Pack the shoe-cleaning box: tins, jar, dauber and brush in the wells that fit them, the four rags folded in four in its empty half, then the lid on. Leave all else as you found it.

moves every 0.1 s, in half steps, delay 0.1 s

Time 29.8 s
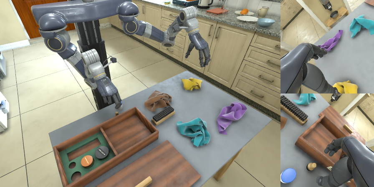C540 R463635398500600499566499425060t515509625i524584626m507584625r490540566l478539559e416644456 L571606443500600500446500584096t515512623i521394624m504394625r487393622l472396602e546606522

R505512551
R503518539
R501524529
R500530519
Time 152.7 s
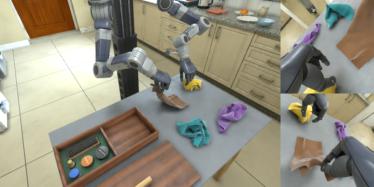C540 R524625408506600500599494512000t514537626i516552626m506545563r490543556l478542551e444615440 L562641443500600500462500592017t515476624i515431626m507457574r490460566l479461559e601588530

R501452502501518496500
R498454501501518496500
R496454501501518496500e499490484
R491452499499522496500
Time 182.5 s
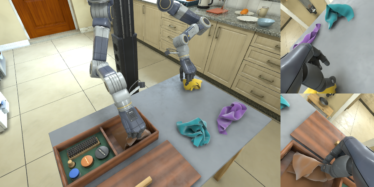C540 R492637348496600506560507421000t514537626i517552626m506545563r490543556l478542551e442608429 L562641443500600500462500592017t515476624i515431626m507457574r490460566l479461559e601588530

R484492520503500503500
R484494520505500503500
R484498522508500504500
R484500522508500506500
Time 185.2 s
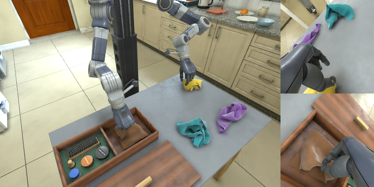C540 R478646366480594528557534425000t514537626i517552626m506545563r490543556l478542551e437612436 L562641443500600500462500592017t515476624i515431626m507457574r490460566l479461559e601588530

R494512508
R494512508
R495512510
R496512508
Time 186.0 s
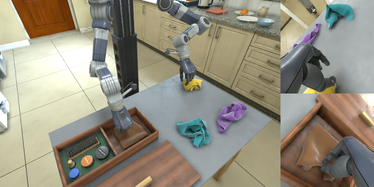C540 R476652369480594528557534425000t514537626i517552626m506545563r490543556l478542551e437614440 L562641443500600500462500592017t515476624i515431626m507457574r490460566l479461559e601588530

R497506505492500496500
R499506504492500496500
R499508504494500496500
R497508503494500496500
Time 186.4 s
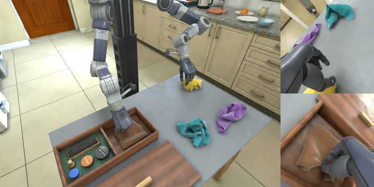C540 R476654369483596523558529424000t514537626i517552626m506545563r490543556l478542551e437617445 L562641443500600500462500592017t515476624i515431626m507457574r490460566l479461559e601588530

hold
hold
hold
R499504504491500492500
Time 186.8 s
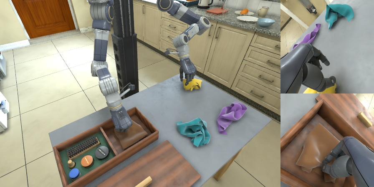C540 R476655369484597521558526423000t514537626i517552626m506545563r490543556l478542551e437617446 L562641443500600500462500592017t515476624i515431626m507457574r490460566l479461559e601588530

R498508507482500485500
R496506508477500482500
R496506506478500484500
R497504503486500490500
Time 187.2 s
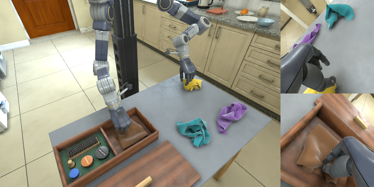C540 R476656370494600508560510421000t514537626i517552626m506545563r490543556l478542551e438621457 L562641443500600500462500592017t515476624i515431626m507457574r490460566l479461559e601588530

R499504503
hold
hold
hold
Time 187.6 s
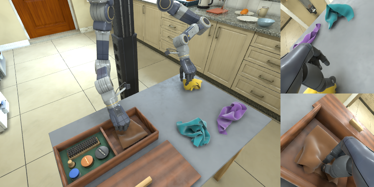C540 R476656369497600504560505420000t514537626i517552626m506545563r490543556l478542551e439622459 L562641443500600500462500592017t515476624i515431626m507457574r490460566l479461559e601588530

Rt503521493i503483493m500500501r499500501l500500501
Rt502507497i501497498m500499505r499500503l501498502
Rt501491499i498516501m500498508r500498508l501498504
Rt501485499i497520500m500500506r500499506l501498507
Rt501482499i498519499m500500503r500499503
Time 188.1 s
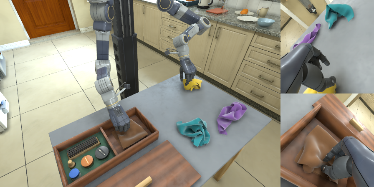C540 R476657370497600504560505420007t515531625i516562626m506544570r490541563l479539556e439622459 L562641443500600500462500592017t515476624i515431626m507457574r490460566l479461559e601588530

Rt500491499i498515498m500500502r500500502
Rt500497500i499509498m500500502r500500502l500500502
Rm500500502r500500502
Ri500499501m500500502
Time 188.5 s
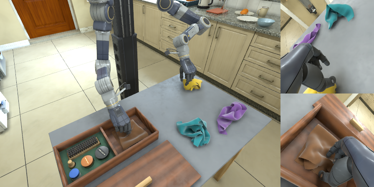C540 R476657370497600504560505420024t515521624i514576624m506544572r490541565l479539559e439622459 L562641443500600500462500592017t515476624i515431626m507457574r490460566l479461559e601588530

Rt500501500i501495502m500500502r500499501
Rt500506499i501497501m500500501l500500499
Rt501513498i502491499m500500497r500500498l501500498
Rt501519496i502484497r500500497l501500497
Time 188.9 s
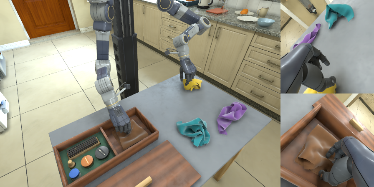C540 R476657370497600504560505420019t515525624i515573625m506544574r490540566l478539559e439622459 L562641443500600500462500592017t515476624i515431626m507457574r490460566l479461559e601588530

R499498503i501487497m500500497r500500497
R499488503t500507499i500494499m500500497r500500497l501501497
R498478501t499499501i499501501m500500497r500500497
R500472500t499496502i499504502m500500497r500500497l500500498
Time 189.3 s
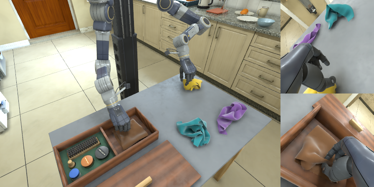C540 R476655370497600504560505420000t516540621i516561623m507544569r490540561l479540555e438622458 L562641443500600500462500592017t515476624i515431626m507457574r490460566l479461559e601588530

R500468500t499484503i499509502m500500502r500500502l500500502
R499464498500498500500t499484502i499509501r500500503
R499468498500496500500t500488501m500500503l500500502
R500484500m500500502r500500502l500500502
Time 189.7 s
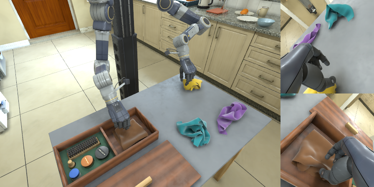C540 R476648369497600504561505421018t515524624i515570625m507544571r490540563l479539557e438621455 L562641443500600500462500592017t515476624i515431626m507457574r490460566l479461559e601588530

Rm500500502r500500502
Rm500500502r500500502l500500502
R499496504497500499500m500500502r500500502
R500486513492500494500m500500502r500500501
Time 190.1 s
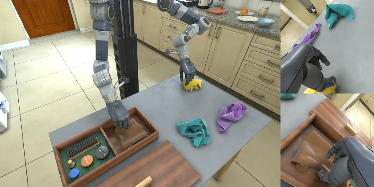C540 R476647369497600503562504421020t515523624i515571625m507543573r490540566l478539559e438621456 L562641442500600500462500592017t515476624i515431626m507457574r490460566l479461559e601588530

R502478518486502490500
R503478520485502488500
R501478521485502488500
R501478521485502488500
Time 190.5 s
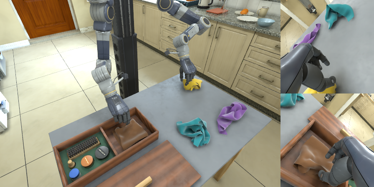C540 R477642373506600492560490421020t515523624i515571625m507543574r490540566l478539559e440623465 L562641443500600500462500592017t515476624i515431626m507457574r490460566l479461559e601588530

R502480518486500490500
R501488510492500494500
hold
hold
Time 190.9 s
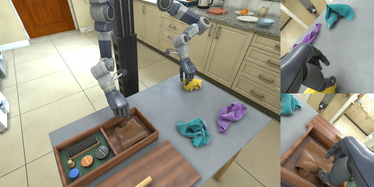C540 R477640375511598486559482422020t515523624i515571625m507543574r490540566l478539559e443624470 L562641443500600500462500592017t515476624i515431626m507457574r490460566l479461559e601588530

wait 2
Rt501500500i500501501
Rt520510500i500509501m499500509r500500502
Rt544529490i501538495m497517538r499503524l501498508
Rt549549474i505559481m496565549r495536552l495512535
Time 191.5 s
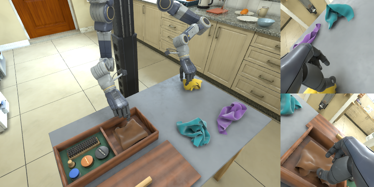C540 R477640375510598486560483422018t539533624i515587626m506544591r490539574l479538562e443624470 L562641443500600500462500592017t515476624i515431626m507457574r490460566l479461559e601588530

Rt528559459i510553476m499598521r493589538l485551542
Rt493555459i509532478m501588486r494593506l478577518
Rt488532475i506513488r497563479l486563493
Rt498510489i502501499m501510492r500514491l493529486
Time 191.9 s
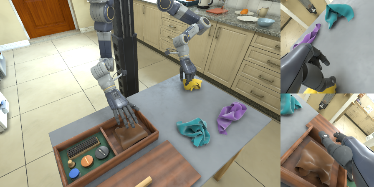C540 R477640375510598486560483422032t563596580i525640601m504646610r483630610l460602601e443624470 L562641443500600500462500592017t515476624i515431626m507457574r490460566l479461559e601588530

Rt502496503i497487512m500487510l498508493
Rt496482512i491456527m499442521r502470515l501490506
Rt483469514i491427524m500406494r504424504l509454513
Rt471460504i497424510m502417460r506412466l518427489
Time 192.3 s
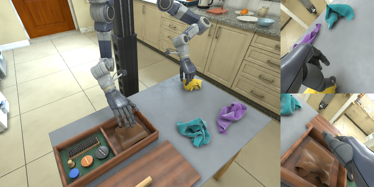C540 R477640375510598486560483422005t558589586i519612621m503608625r484617616l459609596e443624470 L562641443500600500462500592017t515476624i515431626m507457574r490460566l479461559e601588530

Rt469462495i501452498m503457455r506442448l517440461
Rt478474492i501480496l515474462
Rt489487497i500494498m500498493l503496479
Rt494498496i500501500m500500495r500500496l500500493
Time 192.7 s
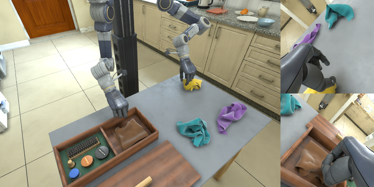C540 R477640375510598486560483422000t524544584i517548625m506543579r490540568l478538563e443624470 L562641443500600500462500592017t515476624i515431626m507457574r490460566l479461559e601588530

R499504503t499500498m500500495
R498516507t499500498
R498526513t499500498
R497530516i499502501
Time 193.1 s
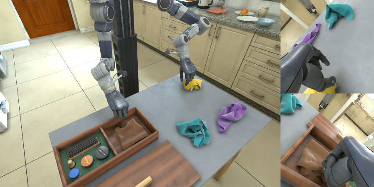C540 R477643376511598486560483422000t522543582i518546624m506543574r490540567l478539560e444624473 L562641443500600500462500592017t515476624i515431626m507457574r490460566l479461559e601588530

R496530514t499501498i499502501
R498530513
R498526511
hold
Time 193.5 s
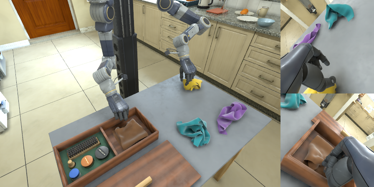C540 R477649378510598486560483422000t521544581i517547624m506543574r490540567l478539560e446624477 L562641443500600500462500592017t515476624i515431626m507457574r490460566l479461559e601588530

R499502503
hold
hold
R500496500501486502500
R500494500501472502500
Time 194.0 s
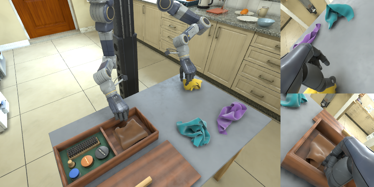C540 R477650379510599487563483424000t521544581i517547624m506543574r490540567l478539560e446624477 L562641443500600500462500592017t515476624i515431626m507457574r490460566l479461559e601588530

R497494499503468501500
R500494500503468503500
R500494500503470503500
R501494502503470503500
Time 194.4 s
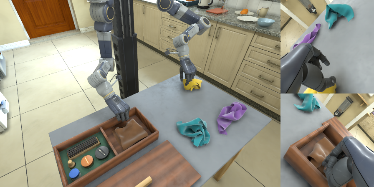C540 R477649378511599491580486441000t521544581i517547624m506543574r490540567l478539560e442624469 L562641442500600500462500592017t515476624i515431626m507457574r490460566l479461559e601588530

R500494500501468502500
R502494499501468502500
R502496499503468503500
R500496500503470503500
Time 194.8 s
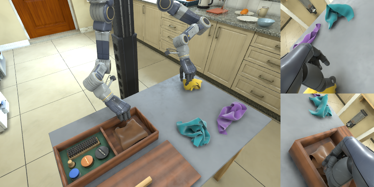C540 R477648378510599496592489463000t521544581i517547624m506543574r490540567l478539560e438622460 L562641443500600500462500592017t515476624i515431626m507457574r490460566l479461559e601588530

R500498500501470502500
R501502502501470502500e480486465
R501504502501472502500
R500504500499472503500
